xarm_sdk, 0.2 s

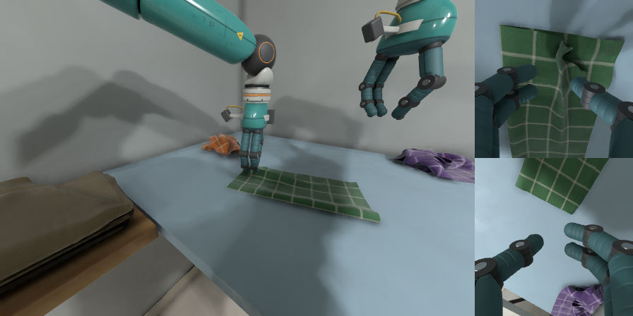R 539 -204 148, -1 -1 -100, 94 34 -1, 21, tips 0 -19 146, 12 18 147, -12 19 147. L 566 38 9, -1 -1 -100, 98 -18 0, 34, tips 0 26 146, 12 -25 147, -12 -25 147. Base. Head 10 22. Camera 193 16 173, 91 16 -38, 17 -98 0
right.set_servo_cartesian([539.4, -203.9, 147.8, -179.4, 0.6, 109.7])
right.set_gripper_position(140)
right.move_thumb(0.0, -19.3, 145.7)
right.move_index(11.5, 18.3, 146.6)
right.move_middle(-11.5, 18.6, 146.8)
left.set_servo_cartesian([566.5, 38.5, 9.0, -179.8, 0.4, 79.4])
left.set_gripper_position(228)
left.move_thumb(0.0, 26.0, 145.5)
left.move_index(11.5, -24.9, 146.7)
left.move_middle(-11.5, -24.8, 146.7)
base.move(0.0, 0.0, 0.0)
head.move(10.0, 22.0)

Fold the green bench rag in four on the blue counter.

right.set_servo_cartesian([539.6, -204.0, 147.5, -179.4, 0.6, 109.7])
right.set_gripper_position(138)
right.move_index(11.5, 18.6, 147.0)
right.move_middle(-11.5, 18.5, 147.0)
left.set_servo_cartesian([567.3, 39.5, 7.0, -180.0, 0.9, 79.9])
left.move_thumb(0.0, 26.3, 145.5)
left.move_index(11.5, -24.8, 146.6)
left.move_middle(-11.5, -25.1, 146.6)
base.move(-0.2, -0.1, 0.0)
